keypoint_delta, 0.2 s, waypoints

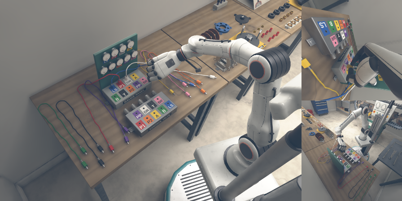R 48 950 831, -52 78 36, -66 -9 -75, 1, tips 25 48 155, 26 78 157, 9 62 94, -14 59 84, -31 58 76. Base. Camera 1059, 4 82 57, 100 -5 0

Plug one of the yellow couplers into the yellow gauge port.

R474507506460455519468456525t501517492i503484490m500500500r500500500l500500500 B500500500
